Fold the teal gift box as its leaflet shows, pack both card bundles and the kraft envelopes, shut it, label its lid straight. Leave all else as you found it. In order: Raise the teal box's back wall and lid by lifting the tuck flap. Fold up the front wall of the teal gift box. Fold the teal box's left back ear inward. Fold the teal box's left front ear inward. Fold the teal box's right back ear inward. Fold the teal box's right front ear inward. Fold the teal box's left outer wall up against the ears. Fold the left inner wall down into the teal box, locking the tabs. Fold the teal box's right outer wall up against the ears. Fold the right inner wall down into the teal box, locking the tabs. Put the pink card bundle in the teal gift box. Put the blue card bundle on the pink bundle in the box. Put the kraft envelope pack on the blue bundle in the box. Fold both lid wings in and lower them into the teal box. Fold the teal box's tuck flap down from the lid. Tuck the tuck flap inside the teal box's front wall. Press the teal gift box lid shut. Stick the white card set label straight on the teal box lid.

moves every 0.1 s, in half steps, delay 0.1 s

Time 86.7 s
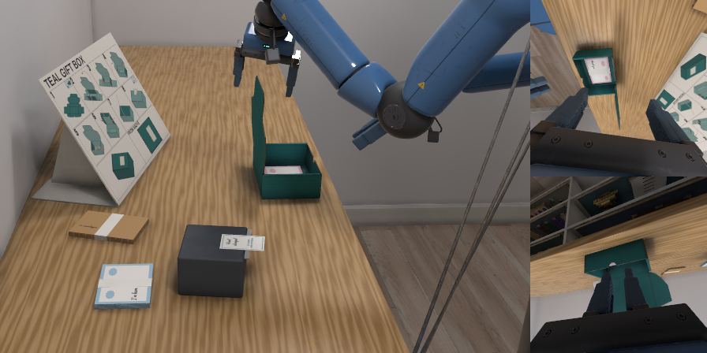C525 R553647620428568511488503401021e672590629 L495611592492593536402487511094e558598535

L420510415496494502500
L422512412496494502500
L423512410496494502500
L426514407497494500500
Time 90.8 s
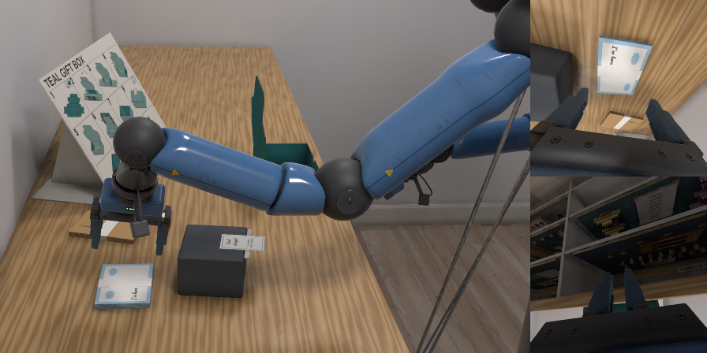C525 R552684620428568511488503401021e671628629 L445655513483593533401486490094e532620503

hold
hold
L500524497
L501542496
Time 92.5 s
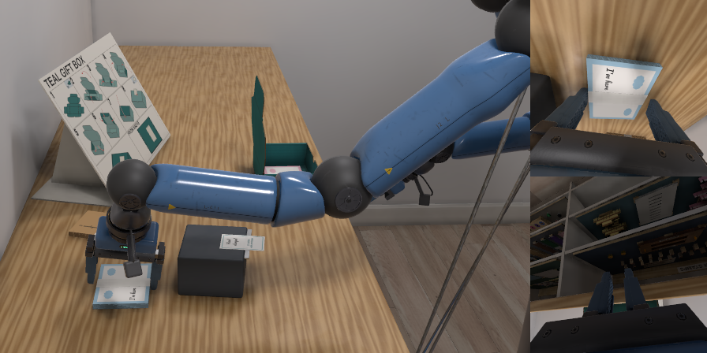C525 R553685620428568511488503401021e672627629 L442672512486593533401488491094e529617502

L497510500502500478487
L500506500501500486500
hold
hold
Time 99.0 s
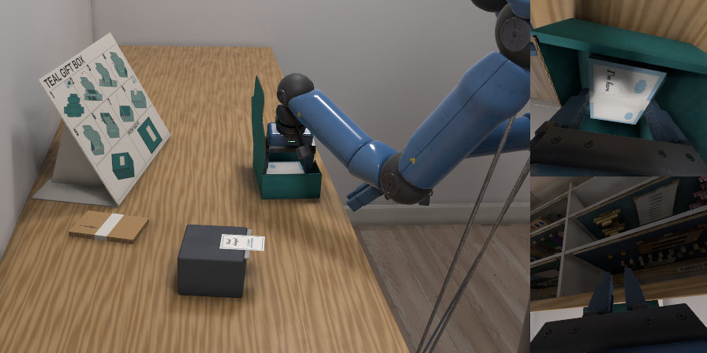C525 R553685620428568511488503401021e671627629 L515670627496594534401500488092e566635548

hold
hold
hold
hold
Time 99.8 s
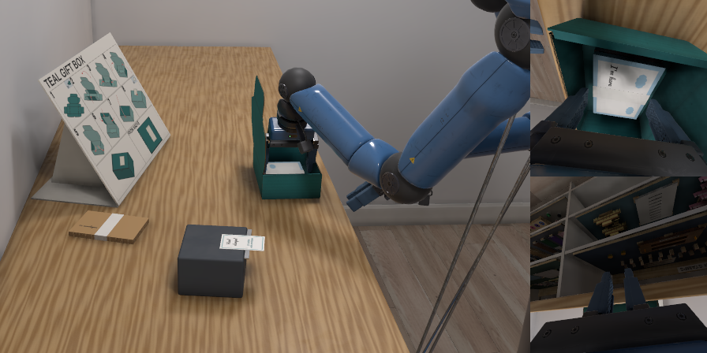C525 R553685620428568511488503401021e671628629 L516663627496594534401500488094e566635548

L539390518510504500500
L530388529517504498500
L515386533522506498500
L503382528525506497500
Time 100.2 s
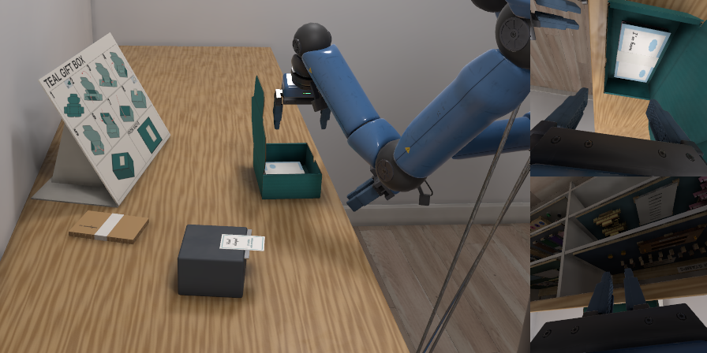C525 R553685620428568511488503401021e671628629 L522635633497589545400501491094e563630555

L492382519525504497500
L472386506524498496500
L452398492521490496500
L424430477513480493500
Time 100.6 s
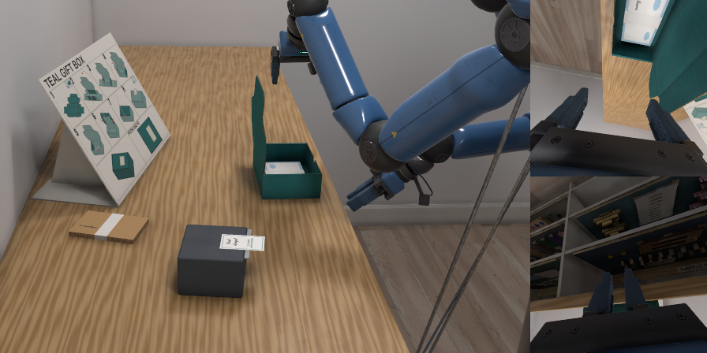C525 R553685620428568511488503401021e671627629 L517611635498580560401505490094e554622558

L401464464507474488500
L391496456503470487500
L391518454500466487500
L396532450497466488500
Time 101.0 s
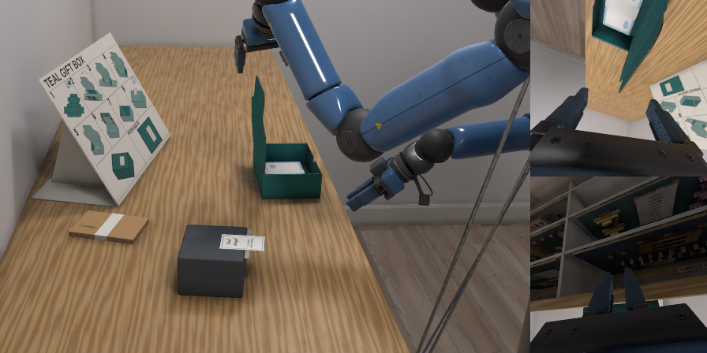C525 R553685620428568511488503401021e671628629 L494608626492578561406515469094e544617554

L401540444494466488500
L404546441493466489500
L408550439493466489500
L415554434493466489500
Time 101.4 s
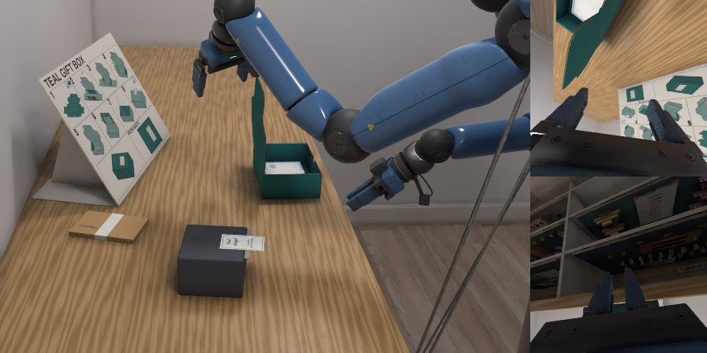C525 R553685620428568511488503401021e671627629 L472618613485582555419521445094e537616547

L420556431492466491500
L422556427492466491500
L425558424492466491500
L430560421491468492500
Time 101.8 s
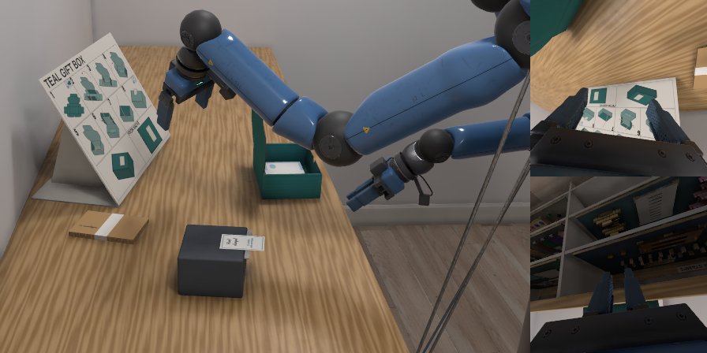C525 R553685620428568511488503401021e671627629 L457629600479586546435523428094e534615542

L435560417491468492500
L438560414489466494500
L442560412491466495500
L446558411490466497500
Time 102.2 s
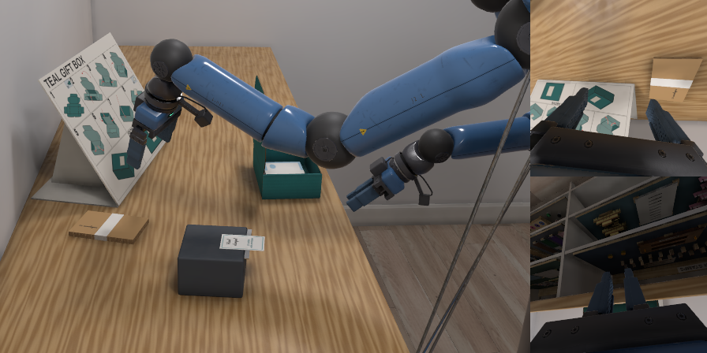C525 R553685620428568511488503401021e671627629 L442643581474590534457521412094e530613536

L449556410490468497500
L459556423493474499500
L469554442494480501500
L483542466494488501500
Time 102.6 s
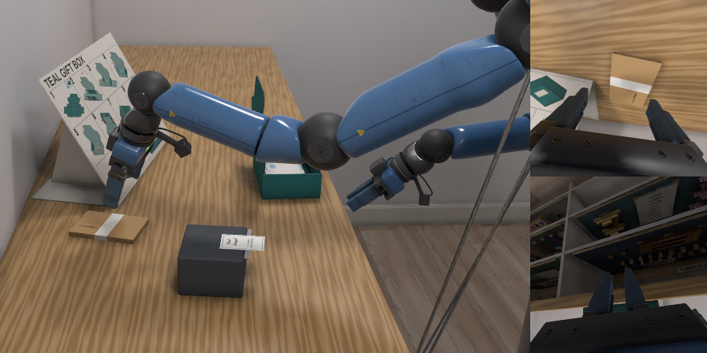C525 R553685620428568511488503401021e671628629 L432657562470593522479516404094e526611529

L493526487497494500500
L500514497
hold
hold
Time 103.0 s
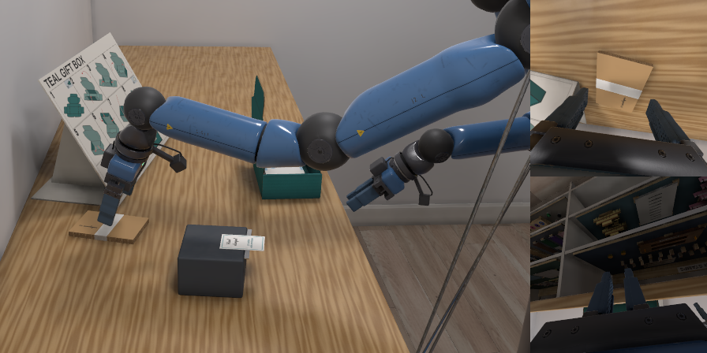C525 R553685620428568511488503401021e671628629 L431661560469593520481514403094e526611529

hold
L497526503
L495552503
L497550503
L500534503
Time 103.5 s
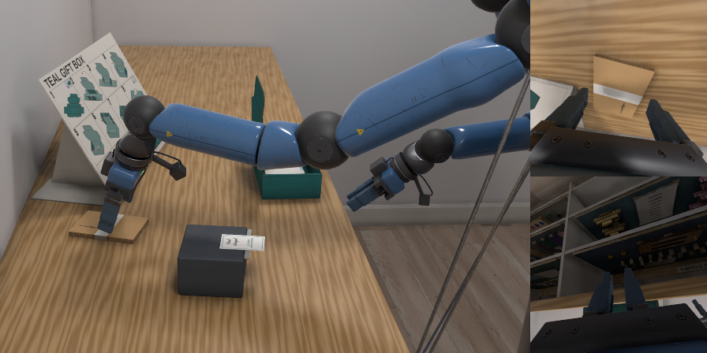C525 R553685620428568511488503401021e671628629 L430668561469593520481514403094e525610529

L502518510
L503504515499500502500
L503502512496500502500
L501504506490500502500
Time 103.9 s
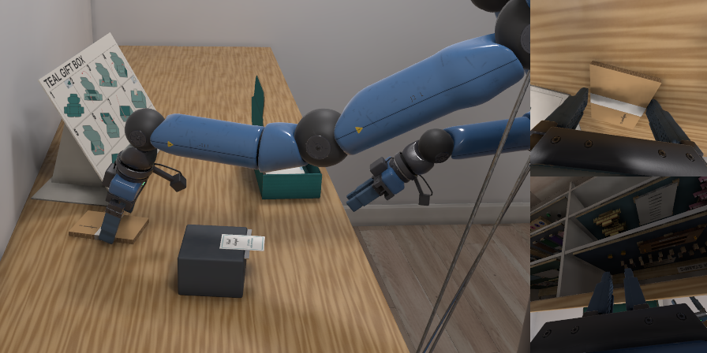C525 R553685620428568511488503401021e671627629 L430671563469593519481514403094e525610530

L502508504482500503500
L500510503479500504490
L499506502488500503500
hold
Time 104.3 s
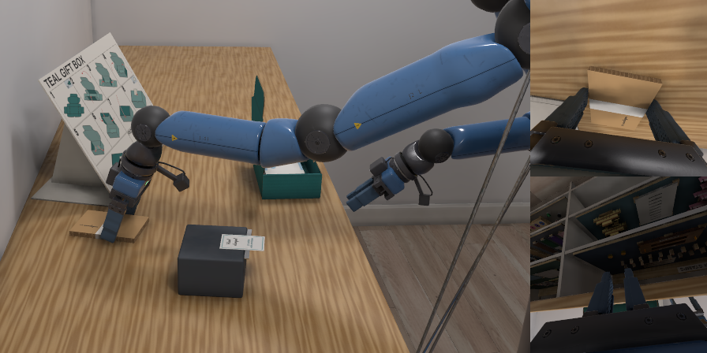C525 R553685620428568511488503401021e671628629 L431673564467594508481502402094e526609534

L501500498
hold
hold
hold
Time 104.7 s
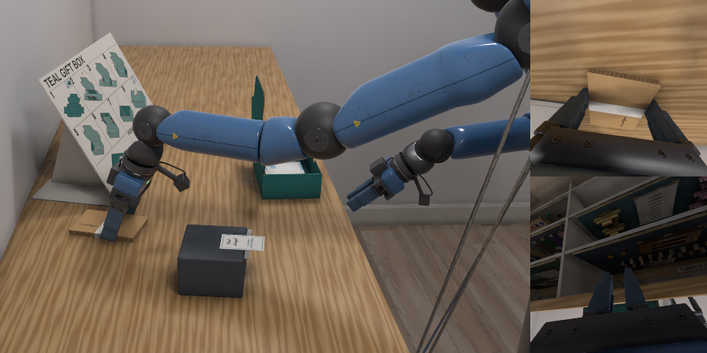C525 R553685620428568511488503401021e671628629 L430673564466594507481500402089e526609534

L512454494498500499500
L525408492500500497500
L538390500503502497500
L550394514503506497500
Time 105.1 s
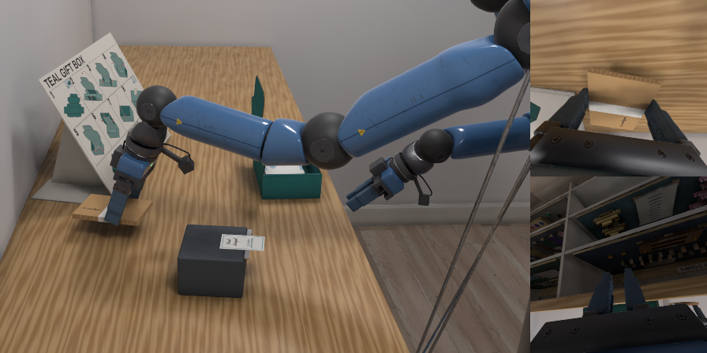C525 R553685620428568511488503401021e671628629 L435658563467594508480501402089e530614533

L555398534504512501500
L554404551506518502500
L555410562507522503500
L556416571509524505500
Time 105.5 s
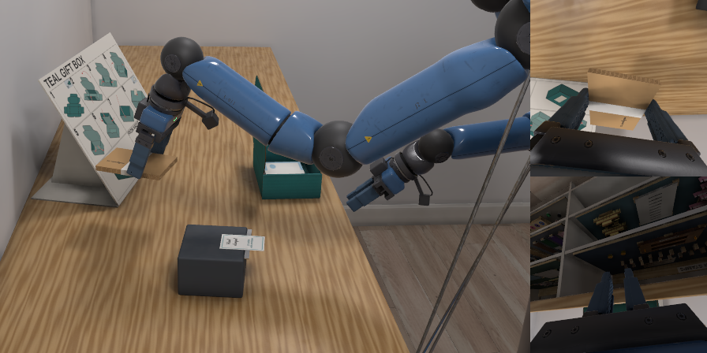C525 R553685620428568511488503401021e671628629 L446639571467593514471504404089e533617535

L560422576509526508500
L563426578511528509500
L566432581510530510500
L567434582510532510500
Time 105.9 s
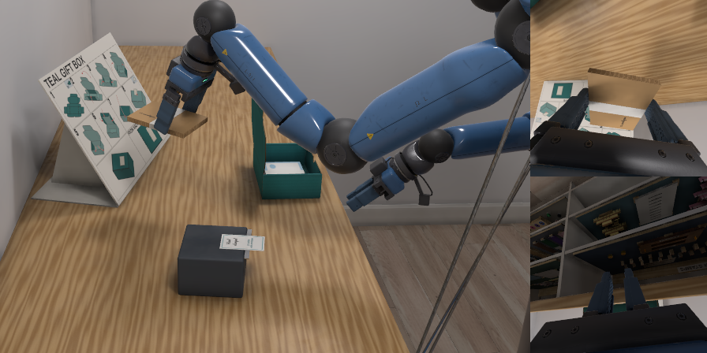C525 R553685620428568511488503401021e671628629 L461621589465589529449508414089e537618543

L570438582510534510500
L574444580510534510500
L579450581510536510500
L583456582507538511500
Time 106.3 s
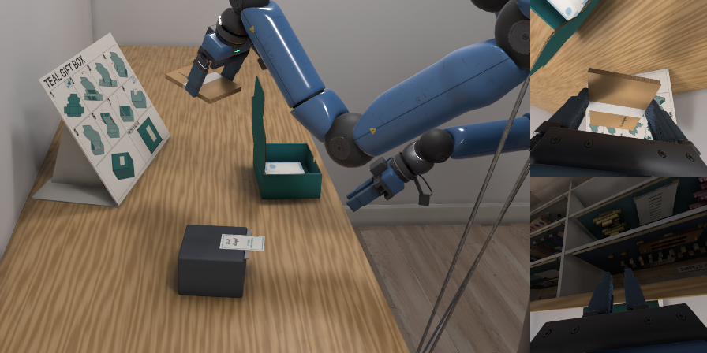C525 R553685620428568511488503401021e671628629 L477609607468584544428508431089e541618550

L587462580507538511500
L591470578507538511500
L595486574505538509500
L599500569504540508500
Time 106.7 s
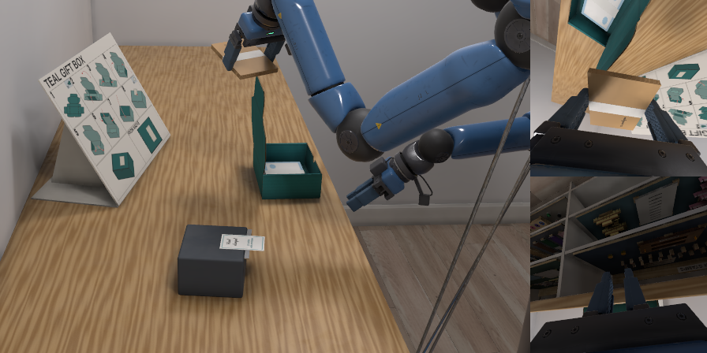C525 R553685620428568511488503401021e671628629 L497603624475580555411504454089e548618557

L598524560499540507500
L591550550493536505500
L576576530489530501500
L558598508483522499500
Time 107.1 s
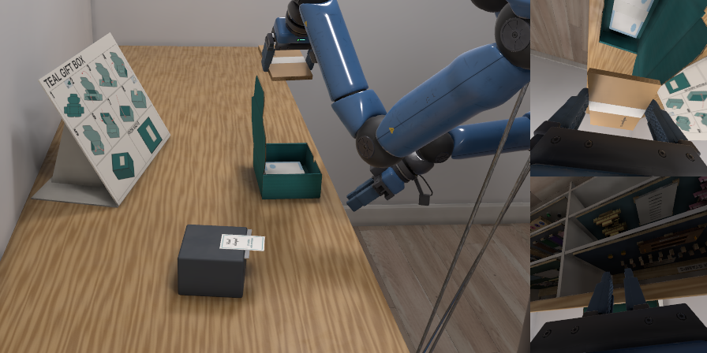C525 R553685620428568511488503401021e671628629 L517613634488581557402499480089e558624559

L540610486478514498500
L525614472475510496500
L514610460477504494500
L507602457478502495500
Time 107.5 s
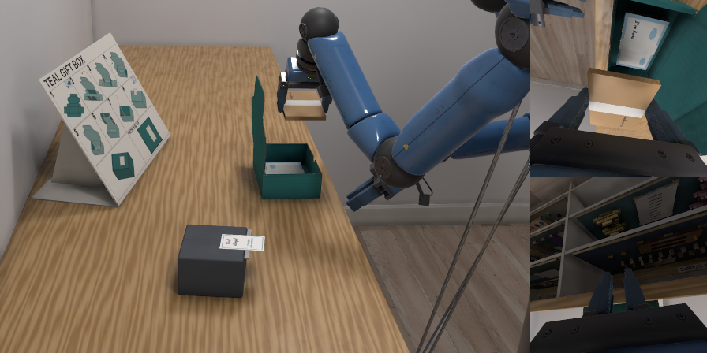C525 R553685620428568511488503401021e671628629 L523638629494590543401499488089e565632553

L492584463483500496500
L480562474488500498500
L477540484
L482522493
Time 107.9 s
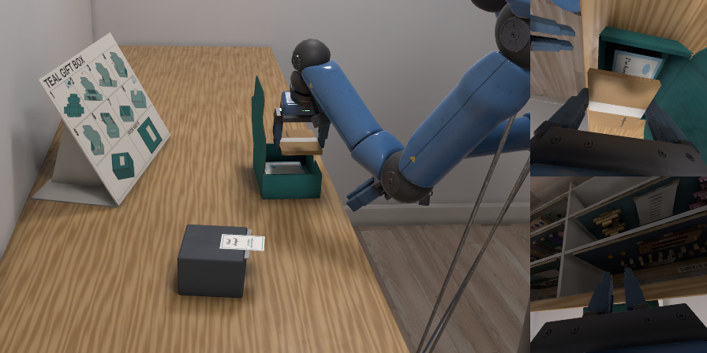C525 R553685620428568511488503401021e671627629 L521652623496594534401500489089e567635549

L490508497
hold
hold
hold
hold
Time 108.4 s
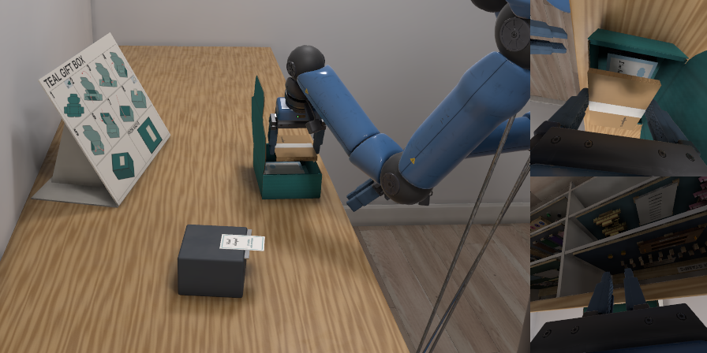C525 R553685620428568511488503401021e671628629 L519654623496594534401500489089e567635548

L486528499
L476556498500498500500
L481562498
L493550499
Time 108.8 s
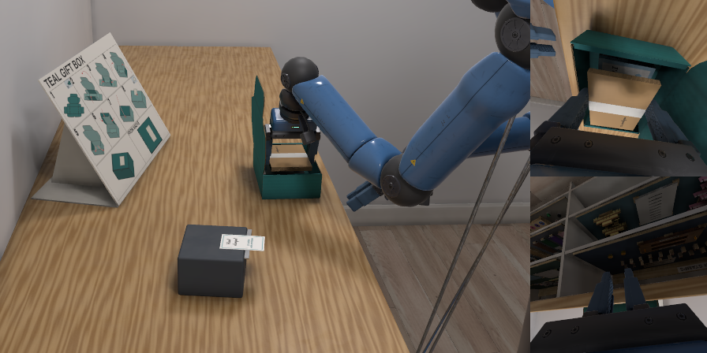C525 R553685620428568511488503401021e671628629 L515663623496594534401500488089e567636546

L500532497
L501516498500500500510
hold
hold
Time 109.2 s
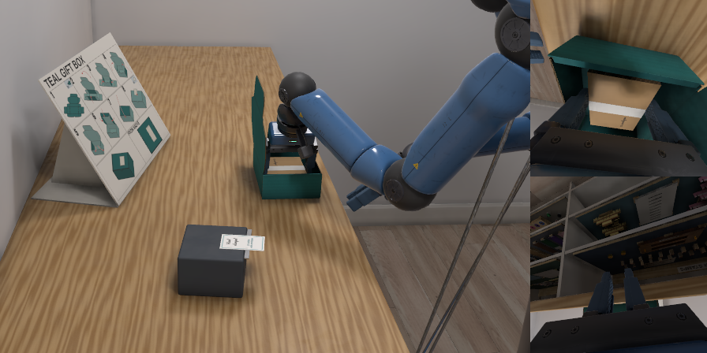C525 R553685620428568511488503401021e671627629 L515668623496594534401500488089e568637545

hold
hold
hold
R515496504 L512452502
R527494508501500498500 L521404499500500503500
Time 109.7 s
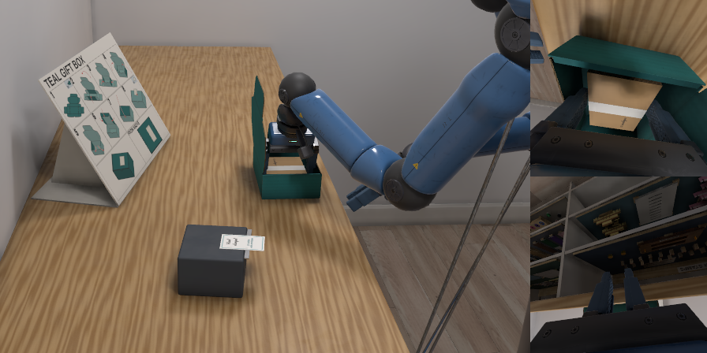C525 R553685620428568511488503401021e673627629 L515667622496594534401500488094e567636545

R521494506 L528388484507504511500
L529396464513506518500
L519408441520506523500
L503418423521508525500
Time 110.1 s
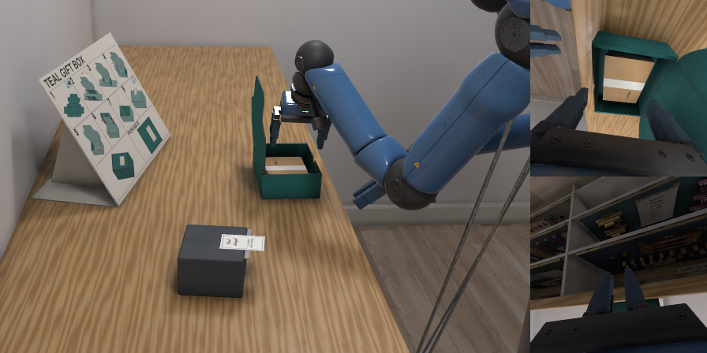C525 R556684621428569511488504401021e675625629 L521644618487590541401491490094e570639542

L489434409520510523500
R500500500 L476452402518510519500
L459486401513506513500
L443518405507500503500
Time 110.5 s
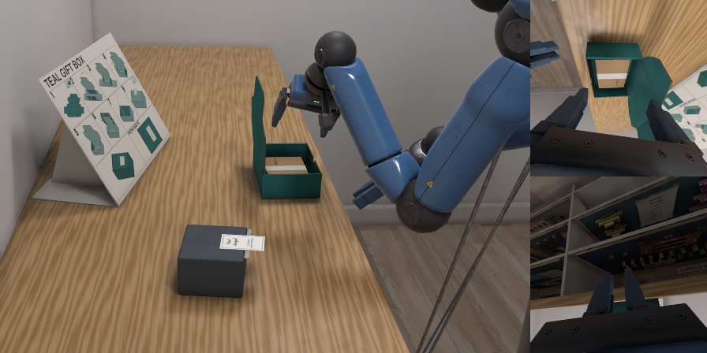C525 R556684621428569511488504401021e675625629 L517631597477580555403476494094e573643529

L434540413503496497500
L433552418499492492500
L436562420498488490500
L441566420495484491500
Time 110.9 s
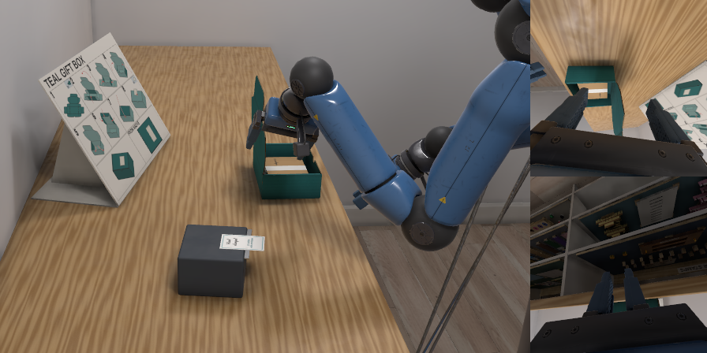C525 R556684621428569512488504401021e675625629 L505639581477580556403479491094e573645522

L448568417493482492500
L457568417493482492500
L469554434493486492500
L479536455494490495500
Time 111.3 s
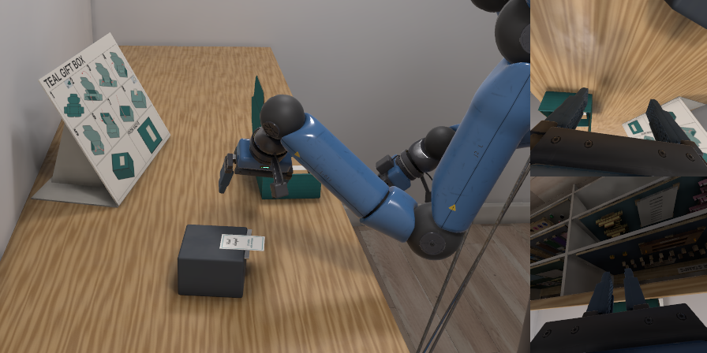C525 R556684621428569512488504401021e675625629 L492655561477584550403486478094e574645516

L490518477
hold
hold
hold
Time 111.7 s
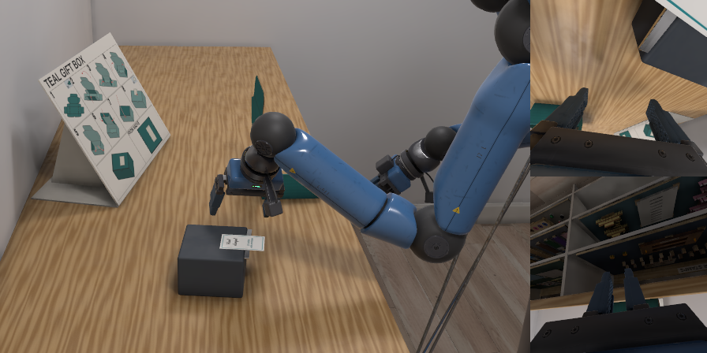C525 R556684621428569512488504401021e675625629 L490659557476585547404487476094e574646515

hold
R500494500e500492503 L500494500e500492500
R500482500e500482503 L500482500e500482500
R500470500e500468500 L500468500e500468500
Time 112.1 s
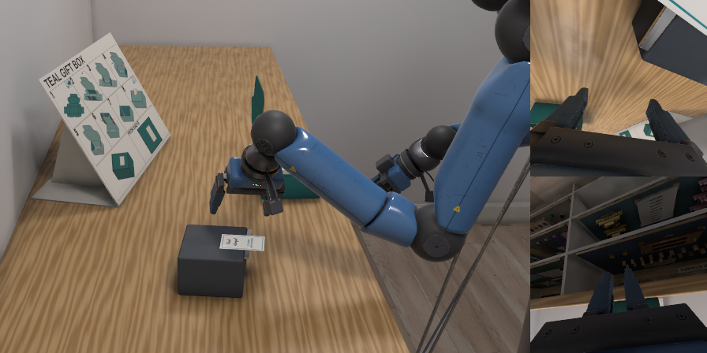C525 R556683621428569512488504401021e675624629 L490658557476585547404487476094e574645515

R500460500e500460500 L500458500e500460500
R500450500e502456501 L500450500e497456500
R500448500e502456501 L500448500e496458502
R500452500e503456500 L500450500e497458500
